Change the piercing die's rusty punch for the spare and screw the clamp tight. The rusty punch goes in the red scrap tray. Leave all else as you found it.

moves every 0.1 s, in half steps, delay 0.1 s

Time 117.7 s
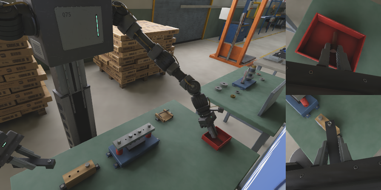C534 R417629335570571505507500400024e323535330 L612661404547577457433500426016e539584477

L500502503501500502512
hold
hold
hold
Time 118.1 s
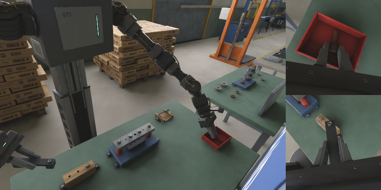C534 R417629335570571505507500400024e323535330 L611661404547578458433500426028e539584477

hold
hold
L497486503
L494472505500500500503e503512537
L485452507500502500500e504514557
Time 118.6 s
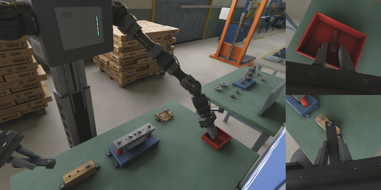C534 R417629335570571505507500400024e323535330 L611661404546578458433500426028e539584477

L473440505500504500500e507512560
L447444485498512501500
L421462457497520503500
L392482430497528503500
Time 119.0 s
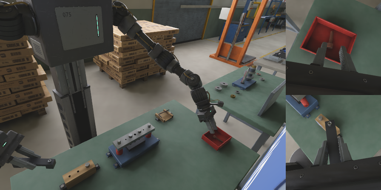C534 R417629335570571505507500400024e323535330 L607651405545578457431500428031e540586488

L378490418497532503500
L366496415497536503500
L365494418497536503500
L361494422497536503500e472522471
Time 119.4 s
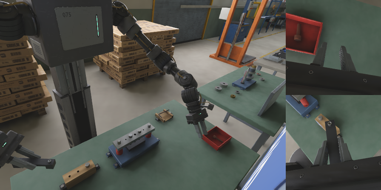C534 R417629335570571505507500400024e323535330 L585648390535578447418498443031e537589487

L362492424497536503500e470520465
L358494427497538503500e470518462
L359492432497538503500e474514461
L357492439498536501500e473512460
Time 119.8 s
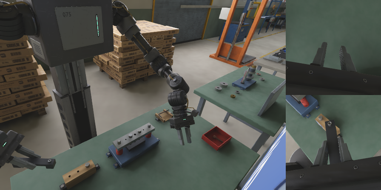C534 R417629335570571505507500400024e323535330 L558647376520577439407496464031e532593481

L354488441498536501500e470512457
L355488446498536501500e468508454
L352490448498538501500e467508449
L353490453500538500500e464504446
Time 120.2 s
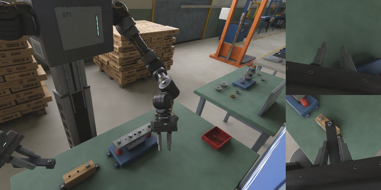C534 R417629335570571505507500400024e323535330 L531645364505577436401495487031e526595473

L351490457500538500500e461502446
L351488462499538498500e459500443
L346490466500540497500e455498441
L348490471500540497500e452496438
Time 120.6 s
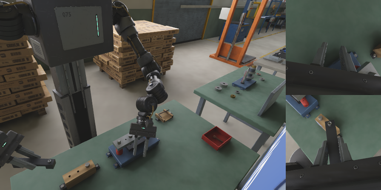C534 R417629335570571505507500400024e323535330 L503643356489576436401495512031e519596463

L347492473502540496500e449492435
L347492479502540496500e447490435
L348494483502540496500e441486435
L370502488502536496500e444486445
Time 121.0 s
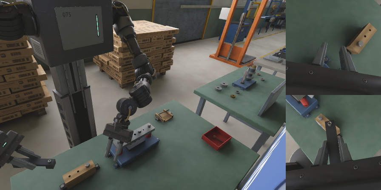C534 R417629335570571505507500400024e323535330 L473642350475577442407498537031e510595451

L397514494502530496500e449490457
L436522497
L472522501500508500500
L496516501
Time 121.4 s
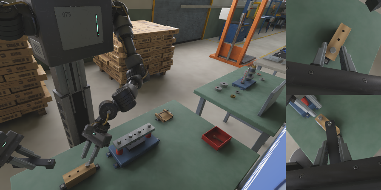C534 R417629335570571505507500400024e323535330 L452644348466579449416500555031e500593442

hold
hold
hold
L501506502
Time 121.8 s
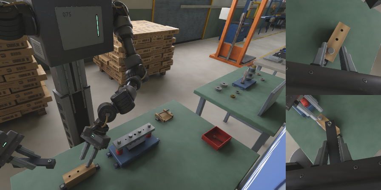C534 R417629335570571505507500400024e323535330 L452646348465579449417500556031e499593442

L501516502
L504526502
L503528500
L503524500
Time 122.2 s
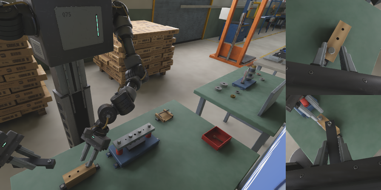C534 R417629335570571505507500400024e323535330 L452649348465579449417500556031e499594443

L500518500
hold
hold
L500500503
